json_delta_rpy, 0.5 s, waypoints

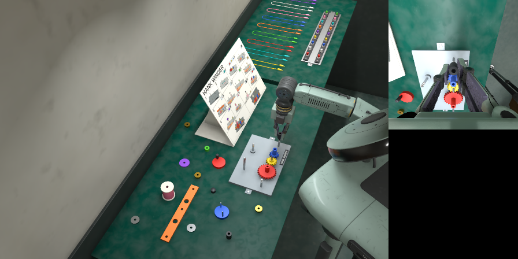R 611 -206 96, 0 1 -100, -89 -47 -1, 17. Base. Camera -140 713 1361, 57 -38 -73, -60 -80 -6

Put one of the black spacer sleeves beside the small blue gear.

{"arm": {"position": {"x": -0.1, "y": -0.7, "z": -8.7}, "grip": 0.00}}
